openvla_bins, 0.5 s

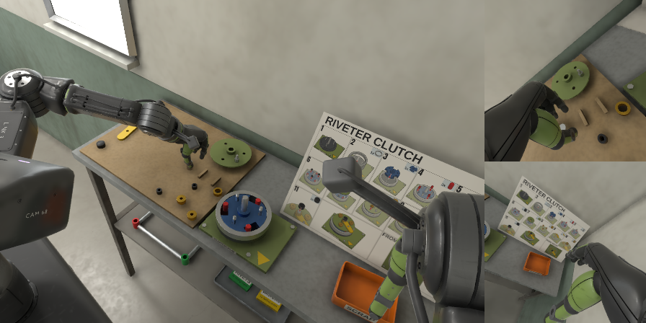R 188 132 389, -7 71 70, 67 -49 56, 96, tips 15 -12 123, 21 106 124, 4 106 125, -13 107 122, -28 104 102. L -132 -6 934, -4 71 70, -61 54 -58, 17, tips 15 -24 125, 15 -70 126, 7 -43 74, -10 -40 66, -22 -39 59. Base. Camera 736, 7 -71 -70

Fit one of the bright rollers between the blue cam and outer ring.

127 128 128 128 128 128 255 128 128 128 128 128 128 128 128 128 128 128 128 128 128 128 102 101 160 127 152 161 46 128 128 128 128 128 128 128 128 128 128 128 128 128 128 128 128 128 128
